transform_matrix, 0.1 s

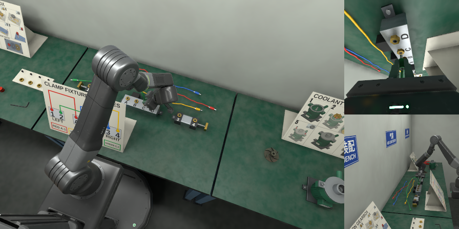R 525 -95 92, 11 61 -79, -98 18 0, 12. Base. Camera 36 -381 1088, 42 12 -90, 33 -94 3
matrix: -0.140 -0.984 0.106 0.525 -0.774 0.176 0.608 -0.095 -0.617 0.003 -0.787 0.092; gripper: 0.012
base: 0.000 0.000 0.000

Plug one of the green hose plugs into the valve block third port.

matrix: -0.141 -0.984 0.105 0.526 -0.778 0.176 0.603 -0.094 -0.612 0.003 -0.791 0.085; gripper: 0.000
